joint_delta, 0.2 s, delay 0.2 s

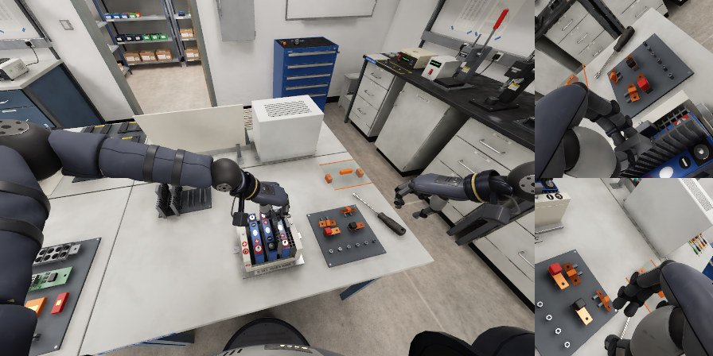R joints 112 105 -113 122 97 -56 -21, 390 -400 243, 0 0 -100, 82 57 0, 27, tips 15 26 124, 24 68 125, 6 68 125, -10 40 66, -21 39 60. L joints 96 27 -114 113 80 -29 8, 422 -42 185, 3 -5 -100, -15 99 -5, 7, tips 14 -36 124, 23 -58 125, 6 -58 126, -10 -43 56, -22 -42 51. Torso joints 866. Base. Camera 129 -5 676, 67 -4 -74, -5 -100 0

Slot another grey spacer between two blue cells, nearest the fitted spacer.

R500501500500500500499501t500499500r500500500l500500500 L435489483469420525519493t500483494i499508497m500510496r500501501l501501501 B500500500
